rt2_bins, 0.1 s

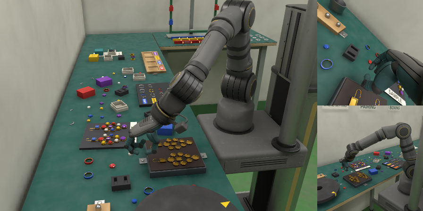R 423 275 53, 0 0 -100, 98 -19 0, 6, tips 14 26 91, 15 53 91, 5 37 62. Base. Camera 465 894 504, -12 -89 -45, -99 14 0

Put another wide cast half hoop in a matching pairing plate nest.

0 117 140 128 128 130 136 238 128 128 128 128 128 128 128 128 128 128 128 128
